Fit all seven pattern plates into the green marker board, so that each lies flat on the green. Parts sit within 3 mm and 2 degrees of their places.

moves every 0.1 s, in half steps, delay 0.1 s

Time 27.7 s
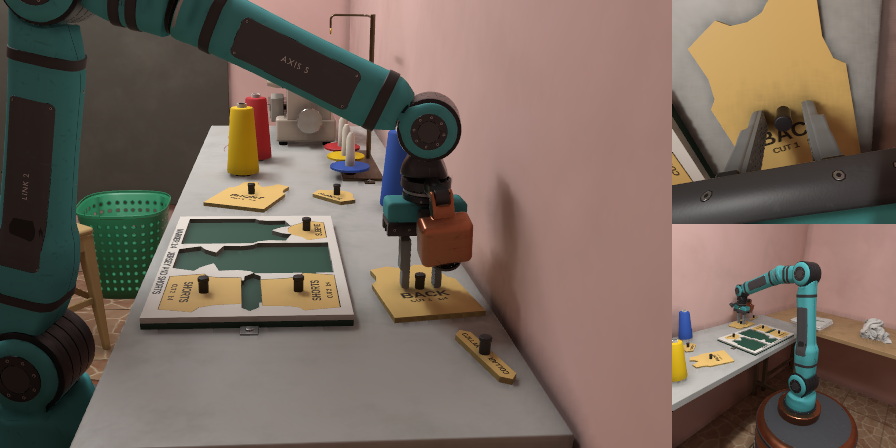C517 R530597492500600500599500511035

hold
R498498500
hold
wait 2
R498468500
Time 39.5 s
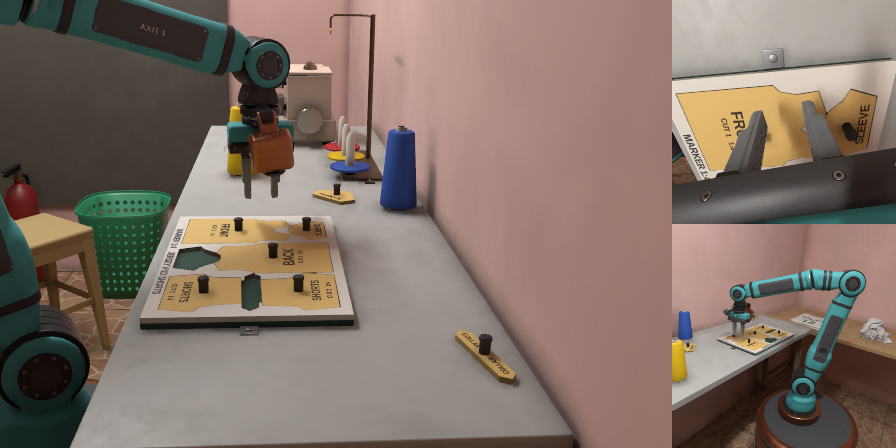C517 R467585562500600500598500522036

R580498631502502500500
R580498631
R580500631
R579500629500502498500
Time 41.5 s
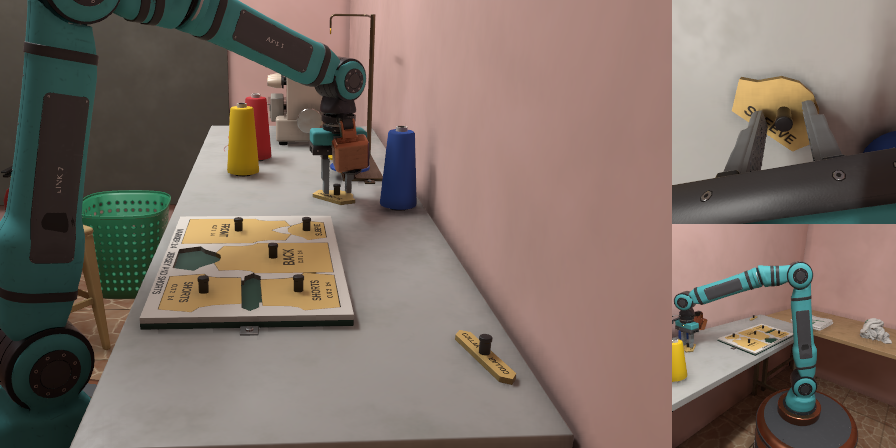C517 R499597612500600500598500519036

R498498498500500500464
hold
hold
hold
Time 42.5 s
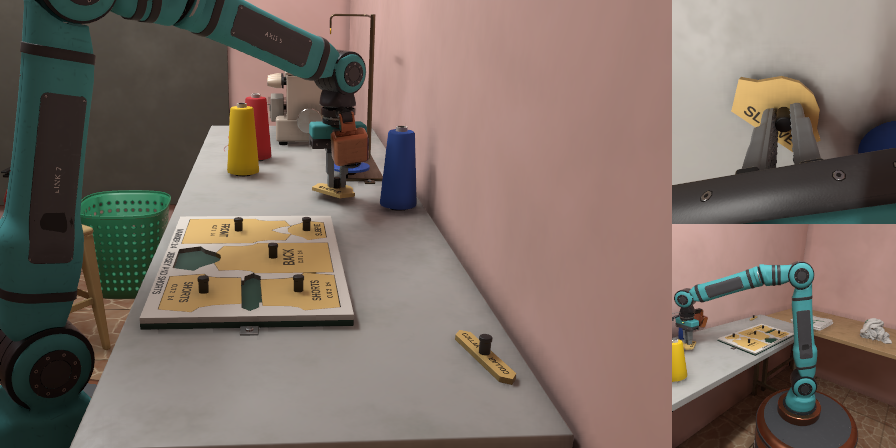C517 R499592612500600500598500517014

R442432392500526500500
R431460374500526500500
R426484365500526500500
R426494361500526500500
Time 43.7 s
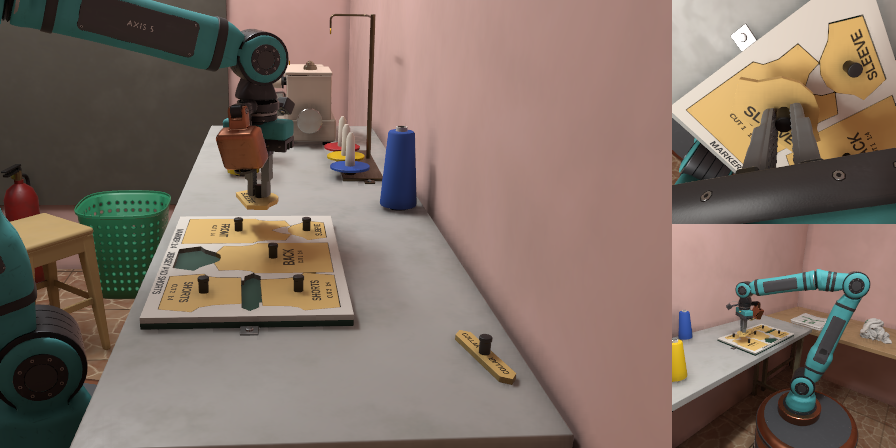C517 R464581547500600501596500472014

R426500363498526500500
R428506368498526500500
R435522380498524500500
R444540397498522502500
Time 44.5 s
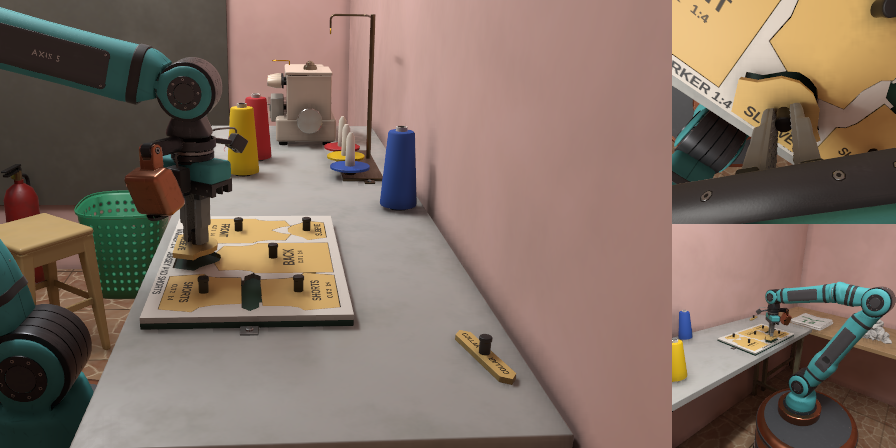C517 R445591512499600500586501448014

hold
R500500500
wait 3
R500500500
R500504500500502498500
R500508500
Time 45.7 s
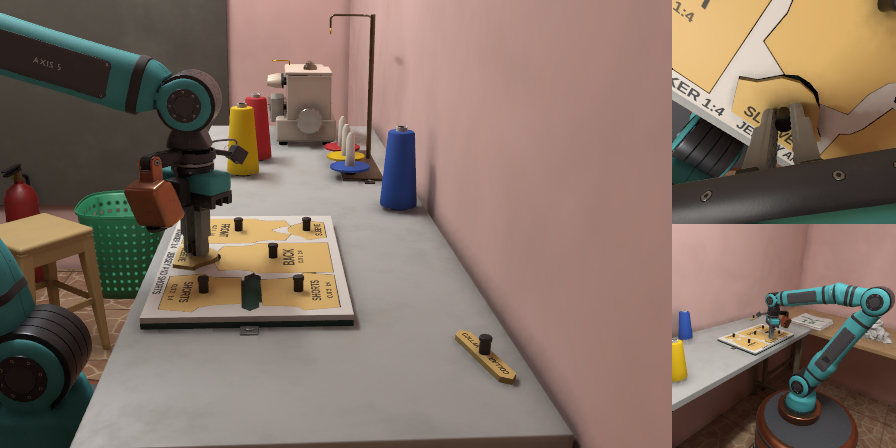C517 R445594512500600500585500447014

hold
R500500500
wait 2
R500500500500500500522
hold
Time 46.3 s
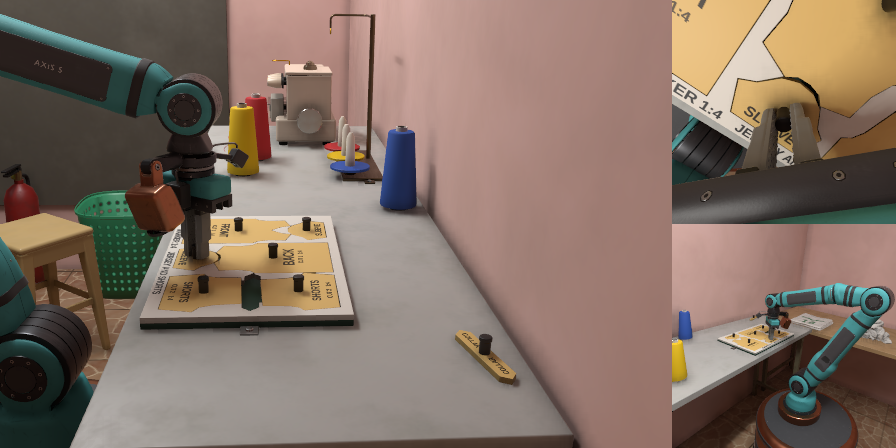C517 R445595512500600500585500447014

hold
hold
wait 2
R498472500
R504444494502502500500
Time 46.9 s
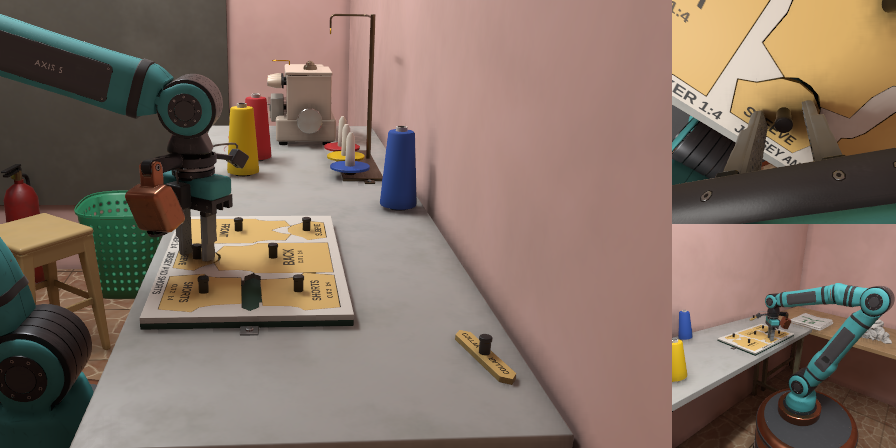C517 R445595512500600500585500447036

R536430472504510496500
R573440448508518494500
R605462426511524491500
R619482415515526489500
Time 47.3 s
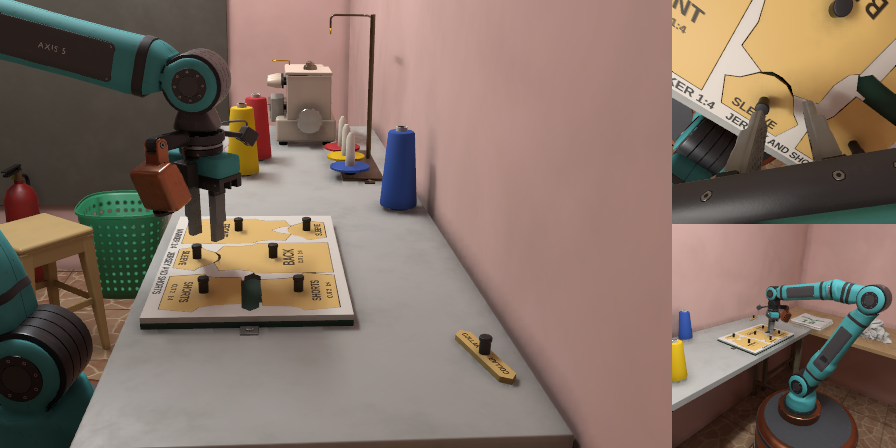C517 R452585506502600503581500442036

R623494411517526485500
R627498411517526483500
R627498411517528481500
R628498409517528479500
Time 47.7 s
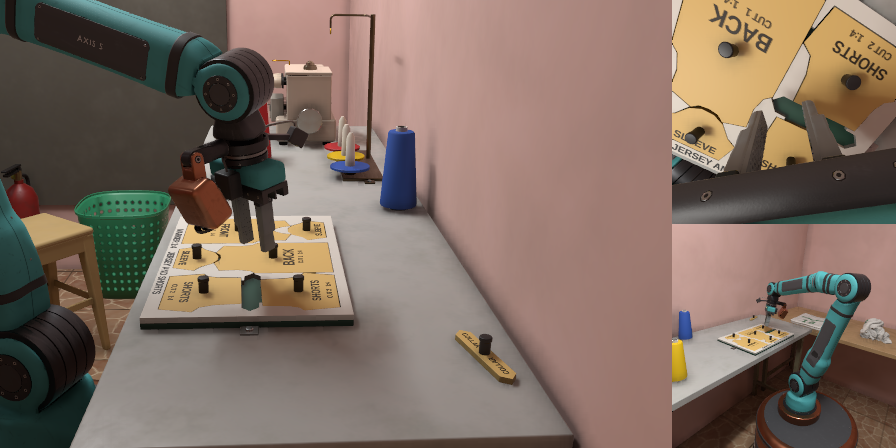C517 R474584492511599512572501430036

R628498409517528477500
R628496409518526475500
R628496409516526475500
R626496409516528475500
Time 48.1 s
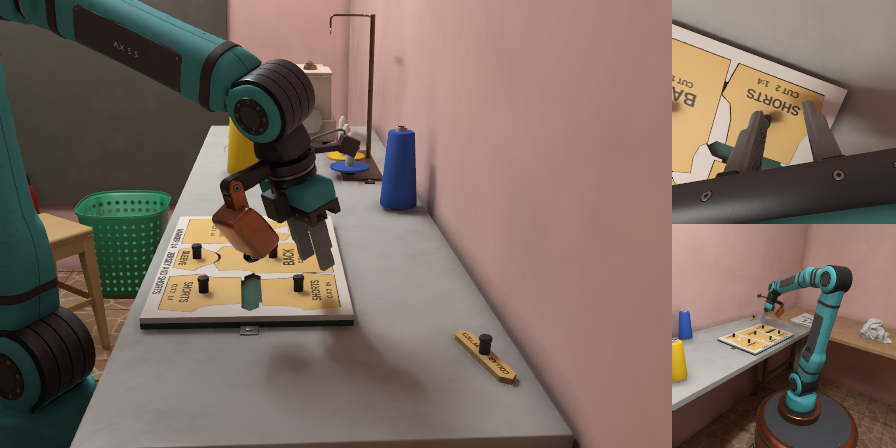C517 R496583476526594520560501420036

R626496409513528477500
R626496409511528479500
R628496409509528481500
R626498409507528482500
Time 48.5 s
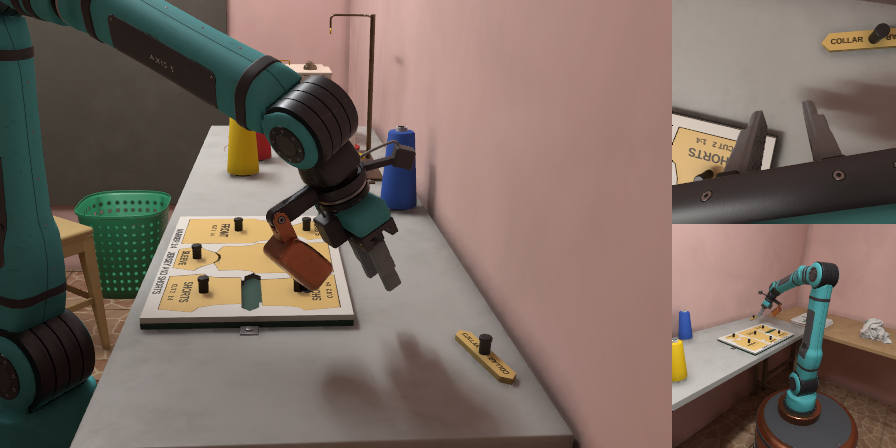C517 R517583460541588522546501411036

R615504415505526486500
R601514424500522492500
R573524444500518496500
R548532465498514498500
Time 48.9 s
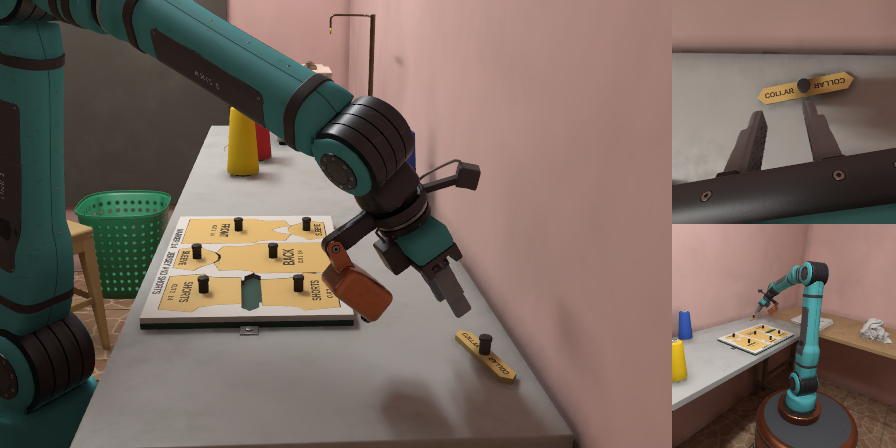C517 R537585445550585518533501406036

R523524485
hold
hold
hold
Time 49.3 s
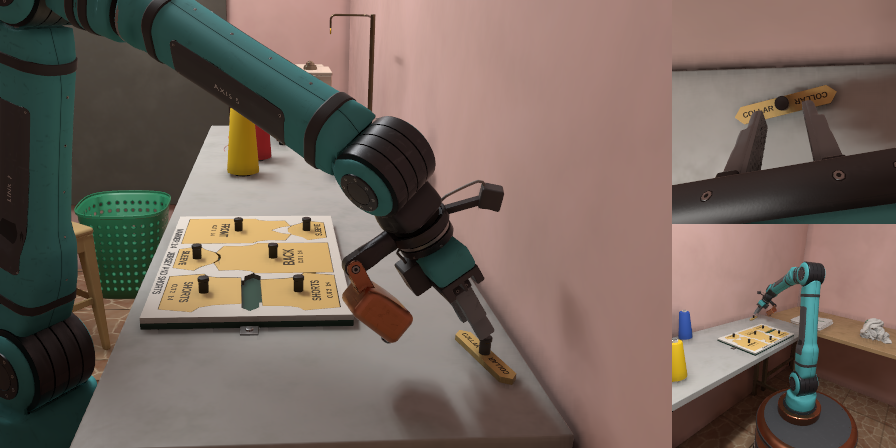C517 R541589442551585515528500404036

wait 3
R498496504
hold
hold
R498498502
hold
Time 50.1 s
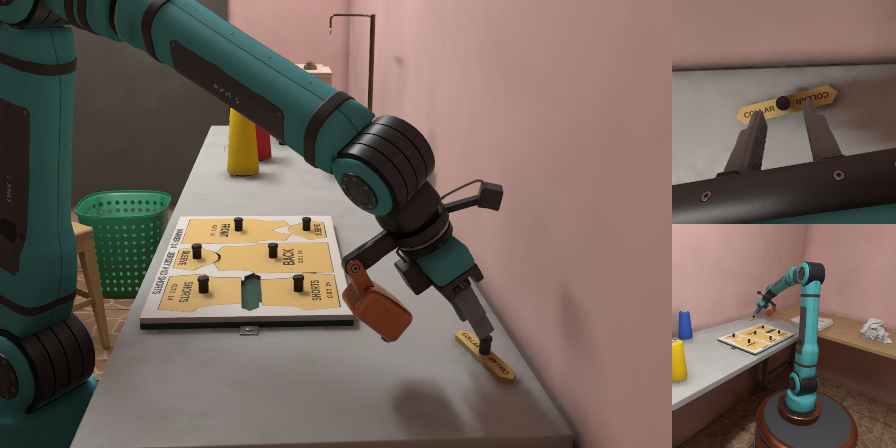C517 R541589442551585515528500404036

hold
R510514505
R520532507
R525542510
R521538509
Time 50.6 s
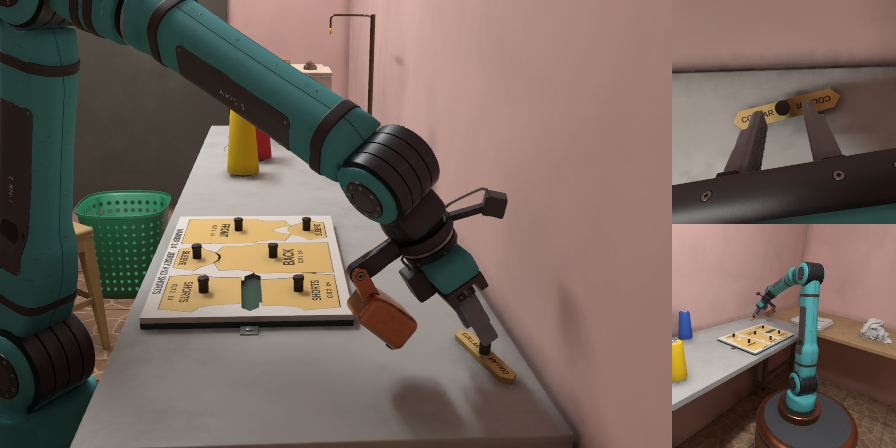C517 R543592443551585515528500404036

R512520509
hold
hold
R498498502500500500464
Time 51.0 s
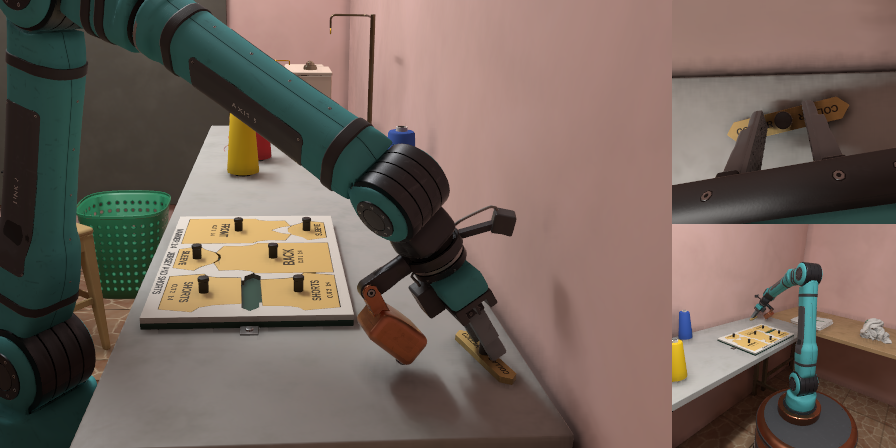C517 R546596444551585515528500404036

hold
hold
hold
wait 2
R496470502500502500500
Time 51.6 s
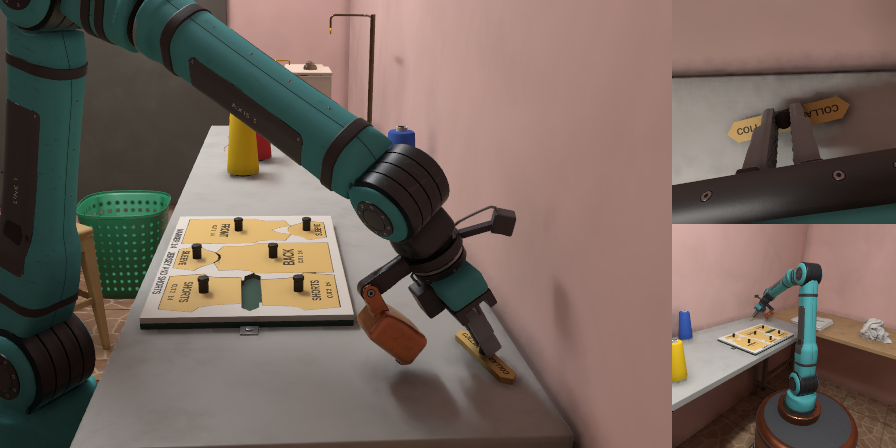C517 R546596444551585515528500404014

R490440505500504500500
R461412520500506500500
R430410536500508500500
R397430552500510500500
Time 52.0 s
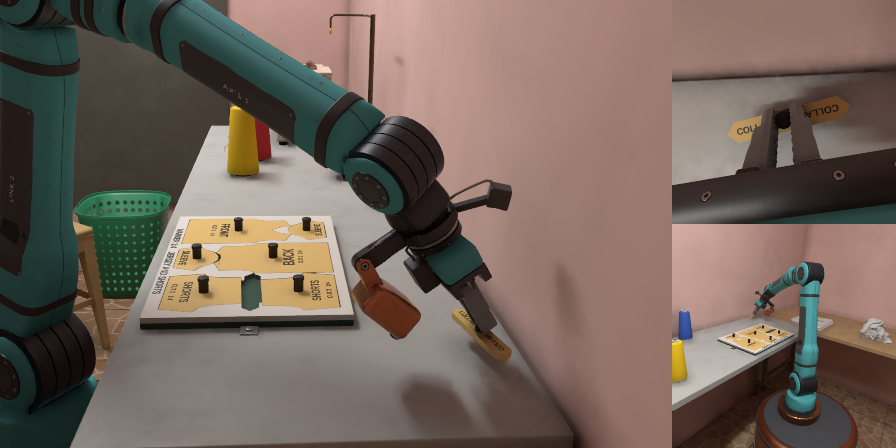C517 R543587445551585514526500403014

R376458563500512500500
R366484566500512500500
R364494568500512500500
R364498568500510500500
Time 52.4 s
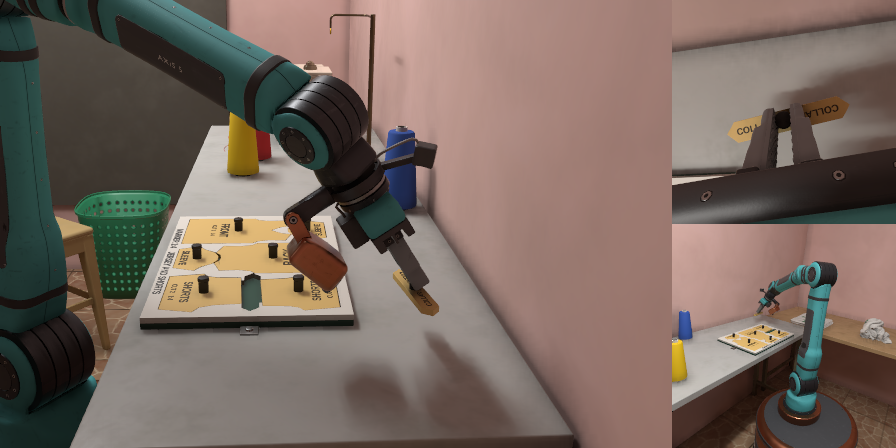C517 R522580455553584510519500402014

R364500570500510502500
R362498570500510502500
R362498570500510502500
R362498568500510500500
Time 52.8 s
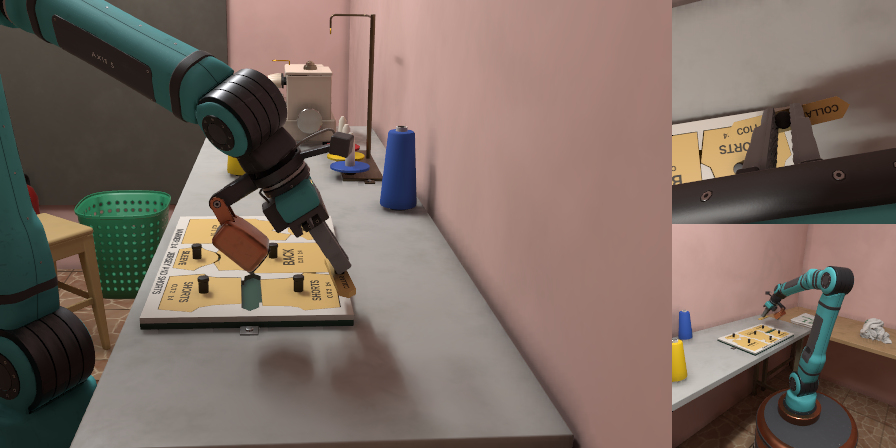C517 R499580467553585507512500401014

R366504566500510500500
R380522559500510500500
R403542548500510502500
R440556531
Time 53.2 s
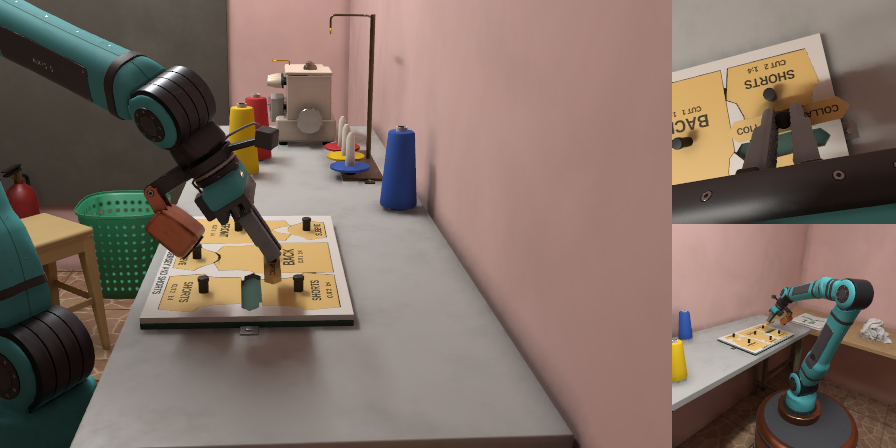C517 R477582478554584503506500400014

R471554514
R492538504
hold
hold
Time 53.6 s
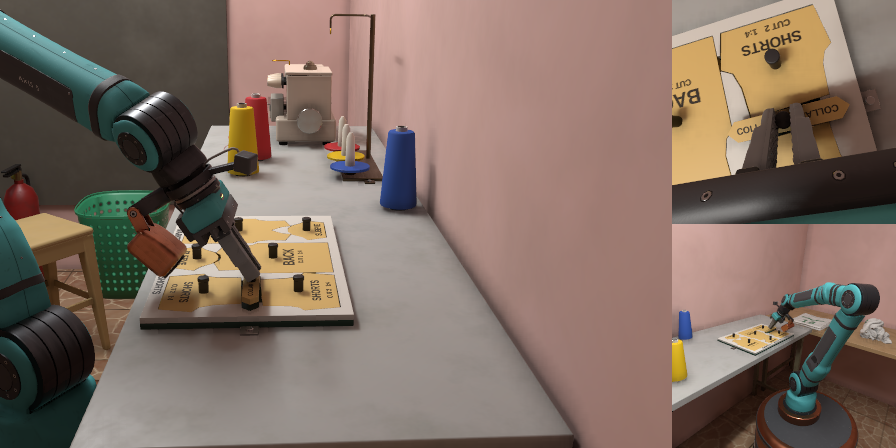C517 R471591481553585502504500400014

hold
hold
hold
R500498498
R500500496
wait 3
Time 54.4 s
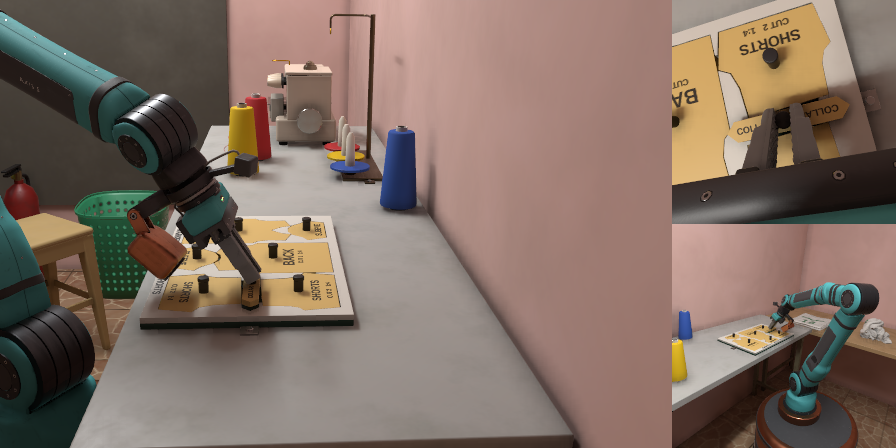C517 R471591481553585502504500400014

R498500500
R498504500500502500500
R498508500
R500510500
R500512500
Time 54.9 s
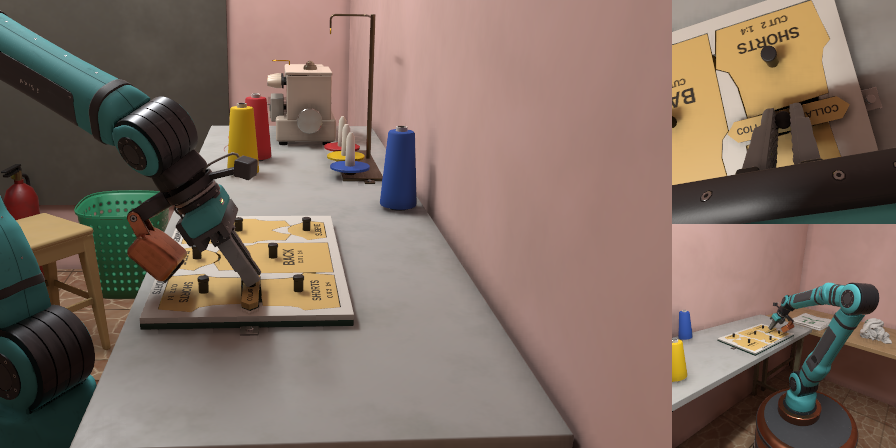C517 R471592481553585502503500400014

R500512500
R498510500
hold
R498500500
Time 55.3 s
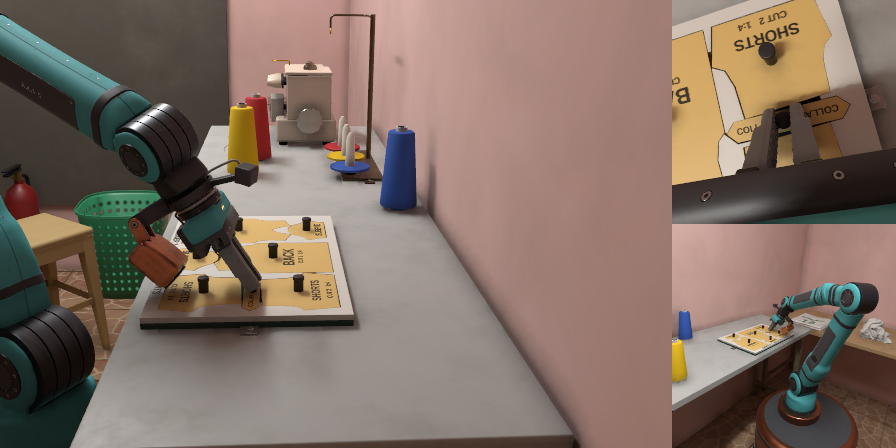C517 R471594481553585502503500400014

hold
hold
R498500500500500500522
hold
hold
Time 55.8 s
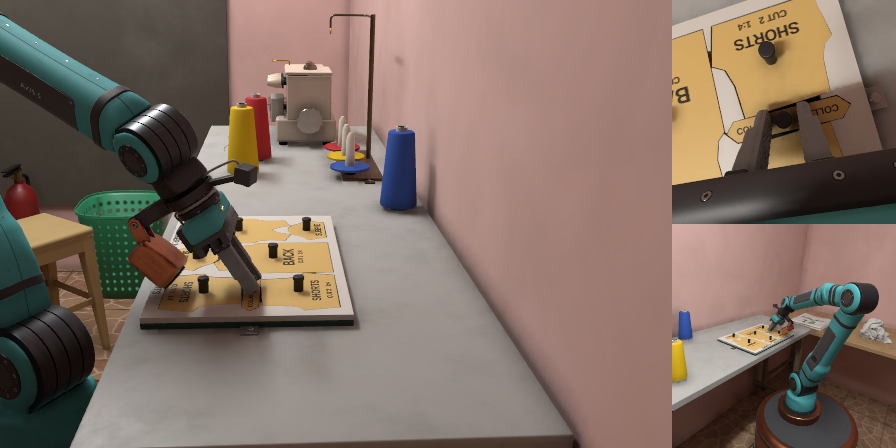C517 R471594481553585502503500400035

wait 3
R500466500
R500430500
R500384500
R498364500
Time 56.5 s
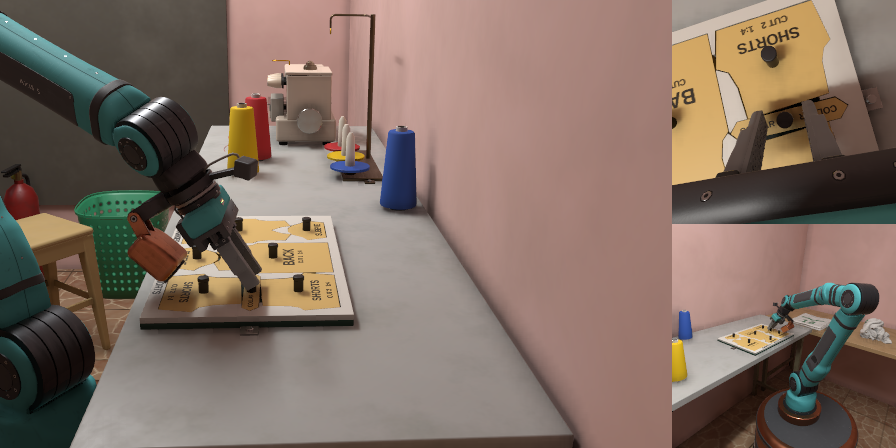C517 R471590481553585502503500400036

R498366498
R498390498
R500432498
R500468500
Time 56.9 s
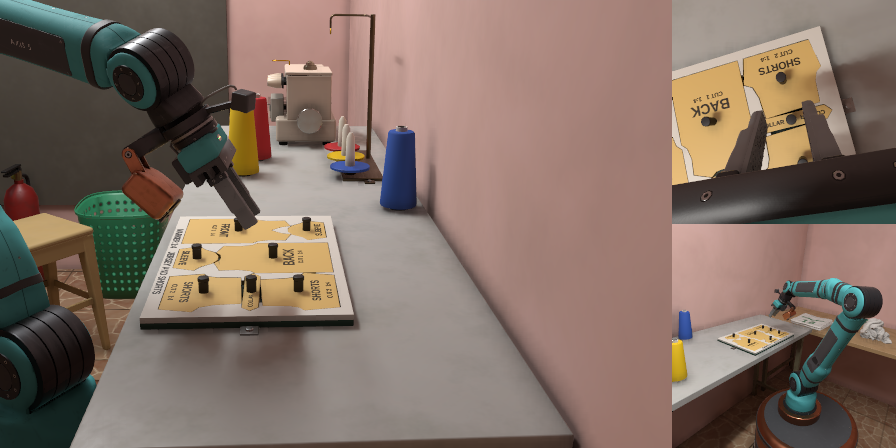C517 R471568481553585501503500400036

hold
hold
hold
hold
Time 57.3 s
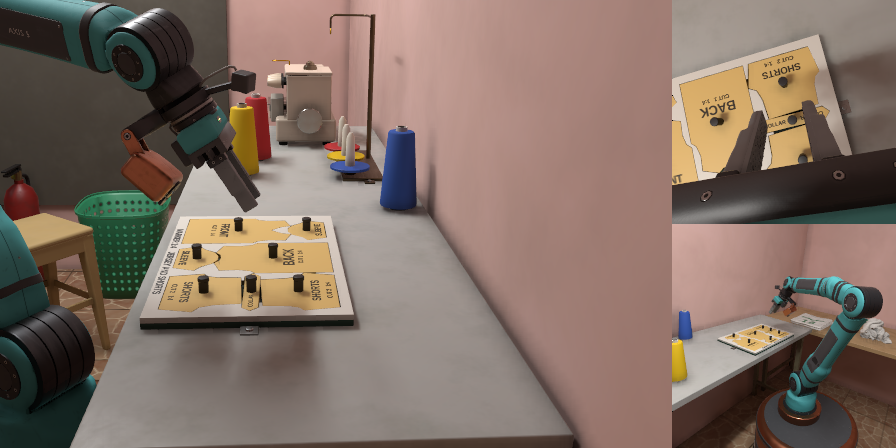C517 R471564481553585502503500400036

hold
hold
hold
hold
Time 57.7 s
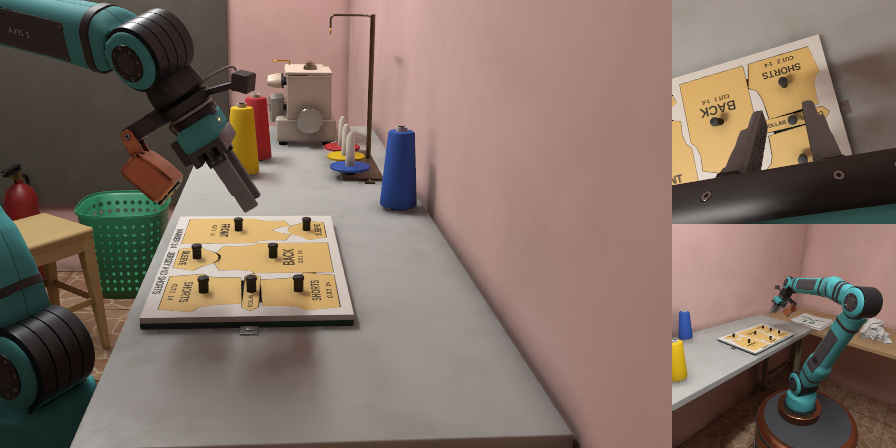C517 R471564481553585502503500400036

hold
hold
hold
hold
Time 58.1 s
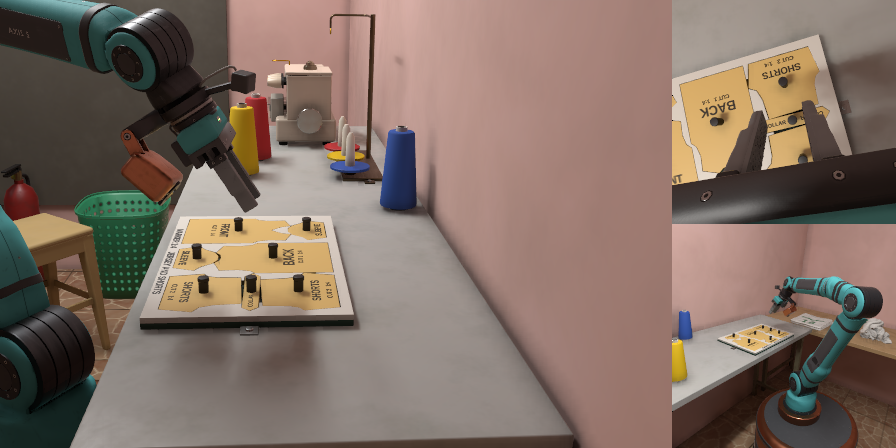C517 R471564481553585502503500400036

done
